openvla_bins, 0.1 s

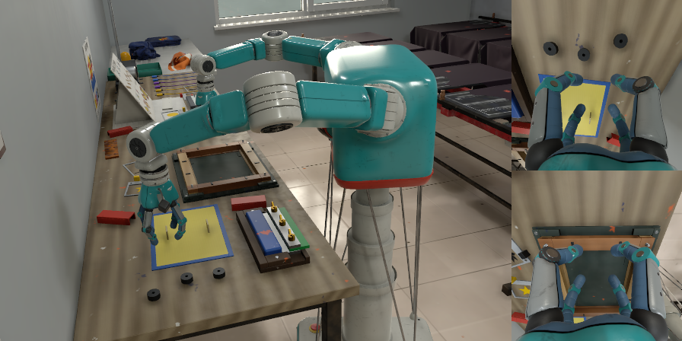R -165 -166 1732, 7 91 42, 85 16 -49, 56, tips 0 -35 123, 35 0 123, 0 35 123, -35 0 123. L -203 136 1071, 7 91 41, -42 40 -82, 56, tips 0 35 123, 35 0 123, 0 -35 123, -35 0 123. Base. Camera 672, -6 -91 -41

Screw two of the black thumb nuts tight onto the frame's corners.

127 125 126 128 128 128 114 128 128 128 128 128 128 128 128 128 128 128 128 123 142 113 128 110 120 114 128 128 128 128 128 128 128 128 128 128 128 128 128 128 128
